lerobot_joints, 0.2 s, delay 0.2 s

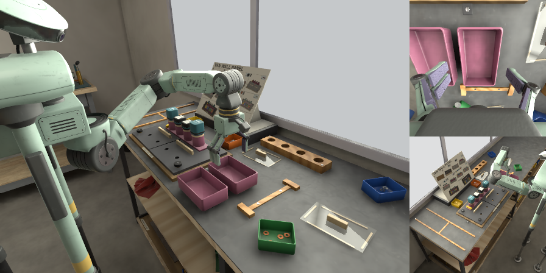R joints -34 109 76 113 67 95 9, 608 -188 107, 0 0 -100, 100 -2 0, 112. Torso joints 584. Base. Camera 163 -751 514, 48 77 -42, 83 -55 -7
{"j1.pos": -34.2, "j2.pos": 109.5, "j3.pos": 76.1, "j4.pos": 112.5, "j5.pos": 66.8, "j6.pos": 94.7, "j7.pos": 9.2, "grip.pos": 93, "t1.pos": 583.7, "forward.pos": 0.0, "left.pos": 0.0, "turn_left.pos": 0.0}

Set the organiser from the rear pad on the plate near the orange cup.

{"j1.pos": -34.3, "j2.pos": 106.4, "j3.pos": 80.9, "j4.pos": 114.8, "j5.pos": 71.5, "j6.pos": 91.2, "j7.pos": 8.9, "grip.pos": 93, "t1.pos": 583.7, "forward.pos": 0.0, "left.pos": 0.0, "turn_left.pos": 0.0}
